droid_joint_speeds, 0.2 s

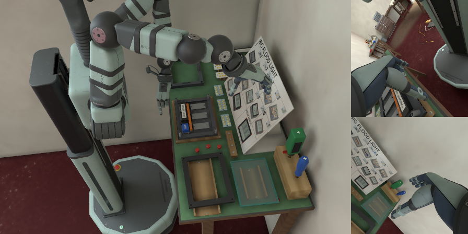R joints 170 -14 -36 98 -43 -35 11, 496 -265 1223, 0 0 -100, 100 0 0, 81, tips 13 -10 103, 18 89 104, 3 90 105, -11 90 102. L joints 126 14 9 137 -18 -4 -115, 261 89 839, 0 0 -100, 34 94 0, 58, tips 13 9 104, 13 -87 104, 5 -36 62, -8 -34 55. Torso joints 713. Base. Camera 224 -844 1869, 6 64 -77, 98 -19 -8

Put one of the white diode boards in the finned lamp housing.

[0.00, 0.01, 0.00, 0.00, 0.00, 0.00, 0.00, 0.00, 0.000, 0.000, 0.000, 0.000, 0.000, 0.000, 0.000, 0.000, 0.000, 0.000, 0.000, 0.000, 0.16, 0.42, -0.32, -0.03, -0.07, 0.13, 0.46, 0.43, 0.000, -0.030, -0.015, 0.000, 0.034, -0.019, 0.000, 0.000, 0.000, 0.000, 0.000, 0.000, 0.000, 0.000, 0.000, 0.00]
